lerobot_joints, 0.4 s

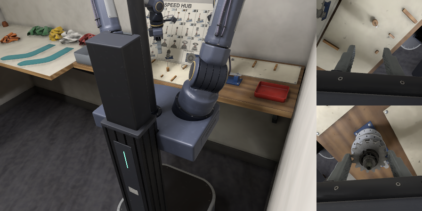R joints -27 25 -10 105 -18 57 -33, 424 -122 988, 0 0 -100, 87 -49 0, 67. L joints -3 16 6 116 -27 55 -31, 385 196 975, 1 0 -100, -84 -54 0, 52. Torso joints 519. Base. Camera -661 -476 1501, 67 46 -58, 51 -86 -9
{"right_j1.pos": -27.0, "right_j2.pos": 25.2, "right_j3.pos": -10.3, "right_j4.pos": 105.0, "right_j5.pos": -17.7, "right_j6.pos": 57.3, "right_j7.pos": -32.9, "right_grip.pos": 61, "left_j1.pos": -3.3, "left_j2.pos": 15.7, "left_j3.pos": 6.4, "left_j4.pos": 115.7, "left_j5.pos": -26.5, "left_j6.pos": 54.8, "left_j7.pos": -31.4, "left_grip.pos": 47, "t1.pos": 518.7, "forward.pos": 0.0, "left.pos": 0.0, "turn_left.pos": 0.0}

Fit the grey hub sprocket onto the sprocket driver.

{"right_j1.pos": -26.9, "right_j2.pos": 25.3, "right_j3.pos": -10.3, "right_j4.pos": 104.9, "right_j5.pos": -17.7, "right_j6.pos": 57.3, "right_j7.pos": -32.9, "right_grip.pos": 71, "left_j1.pos": -3.5, "left_j2.pos": 18.0, "left_j3.pos": 7.7, "left_j4.pos": 114.5, "left_j5.pos": -27.8, "left_j6.pos": 54.8, "left_j7.pos": -36.5, "left_grip.pos": 47, "t1.pos": 518.6, "forward.pos": 0.1, "left.pos": 0.0, "turn_left.pos": 0.0}
